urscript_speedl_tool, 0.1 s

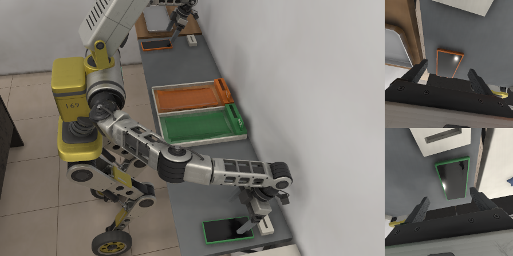R 190 931 507, -44 89 -10, 21 0 -98, 98. L -58 931 1520, -44 89 -11, 23 -1 -97, 98. Base. Camera 1845, 4 73 68, 100 -6 0

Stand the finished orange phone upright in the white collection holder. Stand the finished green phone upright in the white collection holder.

speedl(in_tool([0.002, 0.006, 0.000, 0.00, 0.00, 0.00]), a=5) # right
rq_move(28) # right
speedl(in_tool([0.001, -0.007, 0.004, 0.00, 0.00, 0.00]), a=5) # left
rq_move(28) # left
set_base([0.000, 0.000, 0.00])
